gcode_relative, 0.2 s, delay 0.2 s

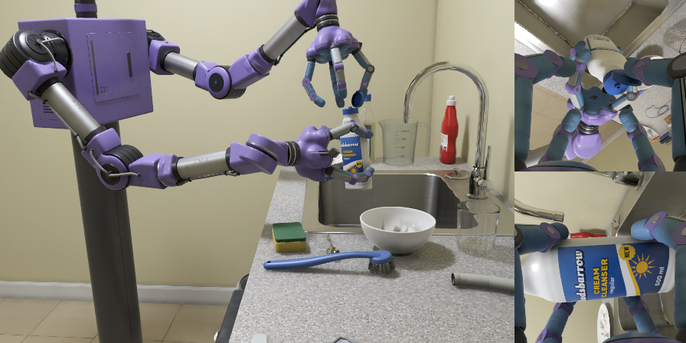R 837 12 144, 62 78 -13, -50 25 -83, 104, tips 0 -63 178, 64 -3 178, -3 60 178, -56 4 178. L 788 51 281, 27 -27 -92, 91 37 16, 84, tips 0 52 179, 52 0 179, 0 -52 179, -52 0 179. Camera 1146 -1214 444, -42 87 -26, 91 42 -4

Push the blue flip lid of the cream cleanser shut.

T1 G91 G1 X0.0 Y0.0 Z0.0 A0.0 B0.0 C0.0 S88.4
T2 G91 G1 X-9.0 Y-13.6 Z-3.2 A0.0 B0.0 C0.0 S84.8
